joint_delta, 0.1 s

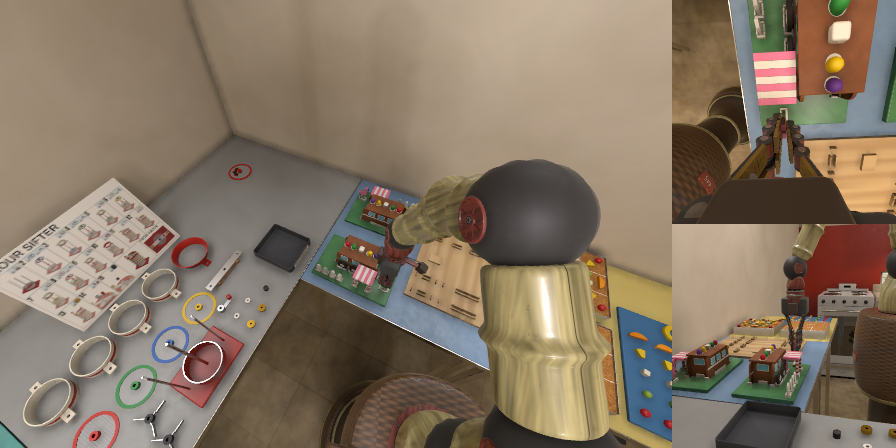R joints -16 6 42 105 -1 26 -58, 456 124 93, 0 -1 -100, 97 -26 0, 6. Torso joints 273. Base. Camera 48 209 935, 58 12 -81, 21 -98 0

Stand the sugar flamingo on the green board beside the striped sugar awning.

R501505505499503490496501 B500500500
